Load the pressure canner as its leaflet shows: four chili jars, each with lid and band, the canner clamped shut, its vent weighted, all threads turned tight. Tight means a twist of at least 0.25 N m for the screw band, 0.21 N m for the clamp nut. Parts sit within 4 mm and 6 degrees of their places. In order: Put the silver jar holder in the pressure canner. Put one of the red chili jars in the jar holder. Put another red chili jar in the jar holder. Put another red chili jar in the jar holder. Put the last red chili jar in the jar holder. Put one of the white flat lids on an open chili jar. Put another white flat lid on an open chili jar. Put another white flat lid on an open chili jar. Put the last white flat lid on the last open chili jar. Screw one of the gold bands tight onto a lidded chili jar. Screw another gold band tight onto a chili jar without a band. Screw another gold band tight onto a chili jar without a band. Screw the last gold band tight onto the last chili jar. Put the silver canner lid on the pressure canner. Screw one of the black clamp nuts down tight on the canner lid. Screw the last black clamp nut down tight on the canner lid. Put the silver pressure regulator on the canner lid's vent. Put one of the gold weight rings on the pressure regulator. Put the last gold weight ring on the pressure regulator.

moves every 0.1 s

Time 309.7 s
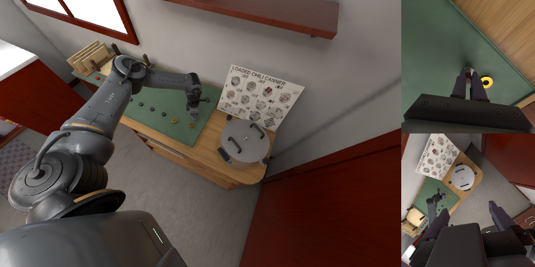C563 R556515282504598519542516410094e551495201 L490690379500600500507500400015e441578343 E547563

L505487496
L512477491
L521467483
L529462477
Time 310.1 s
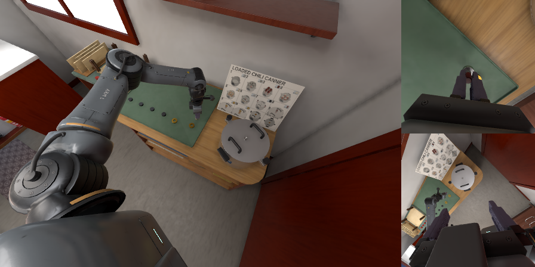C563 R556515282504598519542516410094e551495201 L497678373500600500507500400015e440573343 E547563

L534460473
L536460471e516480499
L537459470e519479498
L537461469e524482496
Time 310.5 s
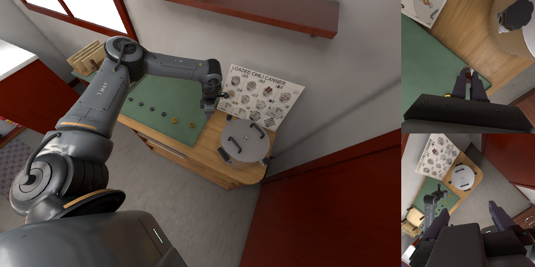C563 R556515282504598519542516410094e551495201 L511662362500600500507500400015e446564343 E547563

L539462468e527477494
L540465468e532475491
L542468467e537474487
L543474465e539477484
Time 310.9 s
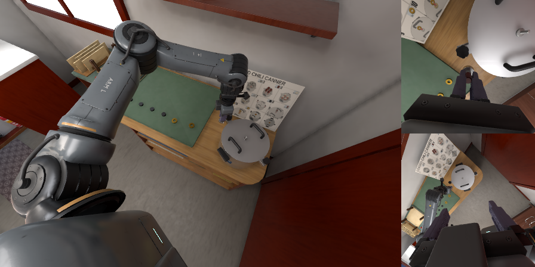C563 R556515282504598519542516410094e551495201 L531645345500600500507500400015e460554339 E547563

L545479463e540484482
L545486463e542489479
L545493463e543490475
L539498468e538495476
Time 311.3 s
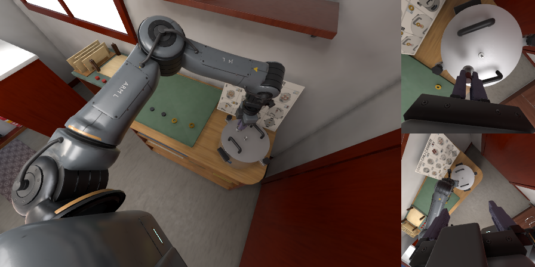C563 R556515282505598519542516410094e551495201 L551640329499600500507500400015e479548329 E547563

L530500476
L519501485
L510502492
L504501497
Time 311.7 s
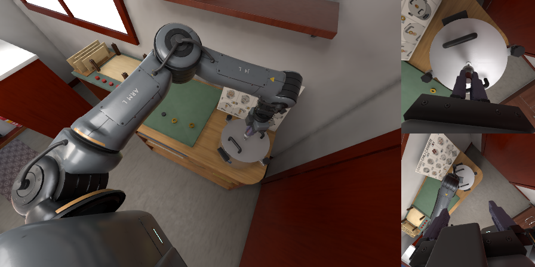C563 R556515282505598519542516410094e551495201 L558641324500600500507500400015e488548324 E547563

L502500499
hold
hold
hold
L500505500
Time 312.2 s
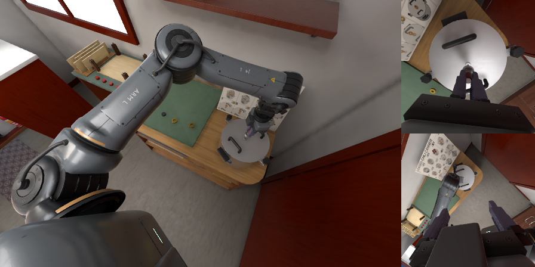C563 R556515282504598519542516410094e551495201 L559641323500600500507500400015e488549323 E547563

L500511500
L500511500
L501508501
L500506501
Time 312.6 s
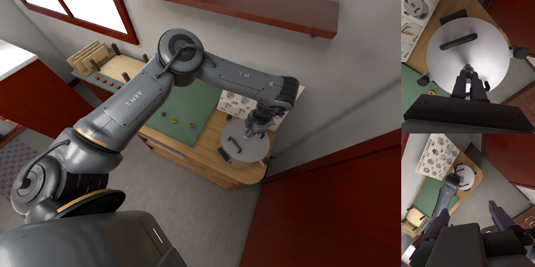C563 R556515282504598519542516410094e551495201 L559645323500600500507500400015e489551323 E547563

L500504500
L500502500
hold
hold
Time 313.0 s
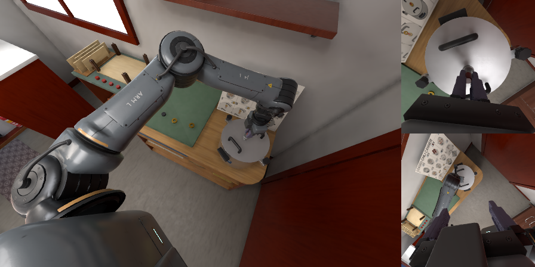C563 R556515282504598519542516410094e551495201 L559647324500600500507500400015e489552324 E547563

hold
L500505500
L500511500
L500510500
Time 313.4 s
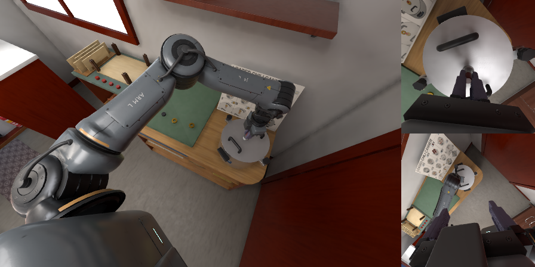C563 R556515282504598519542516410094e551495201 L559649323500600500507500400015e490553324 E547563

L500506500
hold
L500501500
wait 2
L500500500500500500540
L500500500500500500540
L500500500500500500540
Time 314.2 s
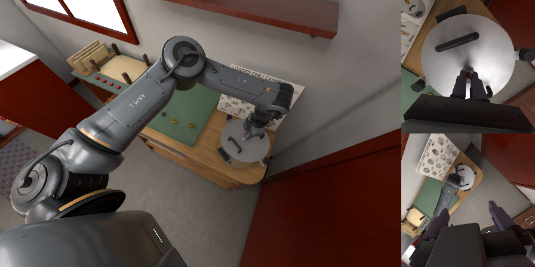C563 R556515282504598519542516410094e551495201 L559651323500600500507500400015e490554324 E547563

L500500500500500500540
L500500500500500500540
hold
hold
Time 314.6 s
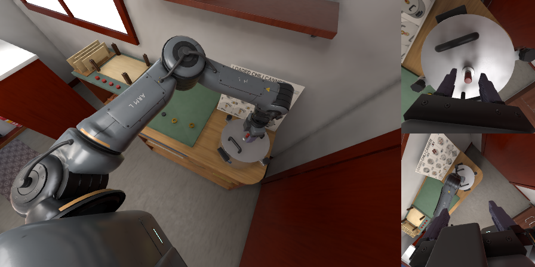C563 R556515282504598519542516410094e551495201 L559651323500600500507500400052e490554324 E547563

hold
L499495501
L497486502
L488480507
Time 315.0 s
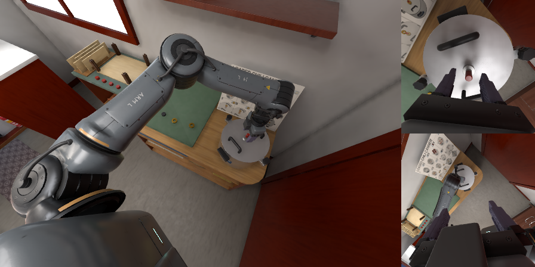C563 R556515282504598519542516410094e551495201 L558648324500600500507500400055e489553324 E547563

L473481515
L460489523
L453502527500501500500
L450514528
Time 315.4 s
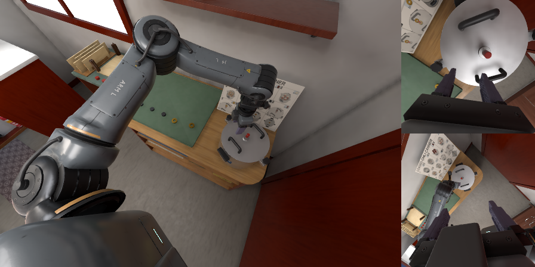C563 R556515282504598519542516410094e551495201 L542643333500600500506500400055e473549333 E547563

L451522527
L453528526e462510515
L455533525e465512512
L457535525e467514510
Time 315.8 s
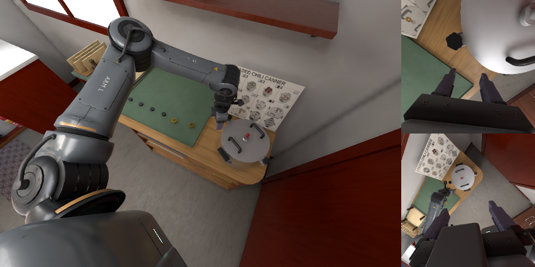C563 R556515282504598519542516410094e551495201 L524653343500600500506500400055e455553340 E547563

L458536524500501500500e467521509
L459536524e466526508
L458537524e469525505
L459536524e470524503
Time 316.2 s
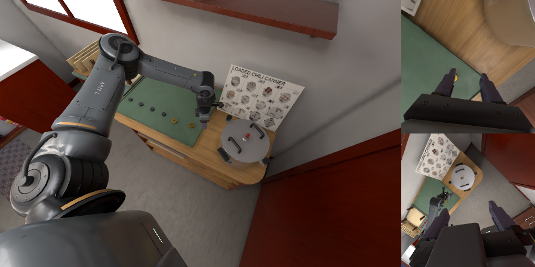C563 R556515282504598519542516410094e551495201 L503672355500600500505500400055e441564343 E547563

L461535522e473524501
L466530519e480516500
L475522515
L484514509
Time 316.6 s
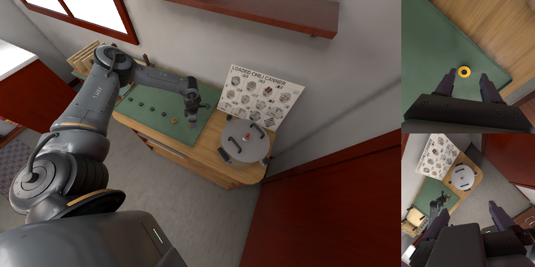C563 R556515282504598519542516410094e551495201 L488685364500600500505500400055e432571343 E547563

L491508505
L496504502e497505500
Le498504500
hold
